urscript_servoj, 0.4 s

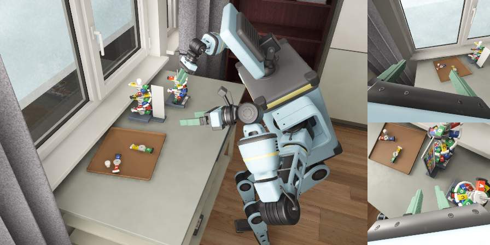R joints 145 95 -108 129 -95 70 18, 439 -409 242, 47 14 -87, 29 -96 0, 32. L joints 86 60 -11 139 -109 79 15, 467 247 474, 84 -42 -33, -52 -78 -34, 110. Torso joints 377. Base. Camera 595 1131 1140, -9 -79 -61, -99 11 0
servoj([2.5334, 1.6564, -1.8778, 2.2468, -1.6651, 1.2174, 0.3216]) # right
rq_move(181) # right
servoj([1.5046, 1.0552, -0.1862, 2.4197, -1.8998, 1.3872, 0.2585]) # left
rq_move(0) # left
set_torso([0.377])
set_base([0.000, 0.000, 0.0000])

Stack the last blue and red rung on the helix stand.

servoj([2.5334, 1.6530, -1.8777, 2.2483, -1.6668, 1.2183, 0.3269]) # right
servoj([1.4955, 1.0593, -0.1795, 2.4176, -1.8972, 1.3815, 0.2539]) # left
set_base([0.010, 0.016, 0.0197])
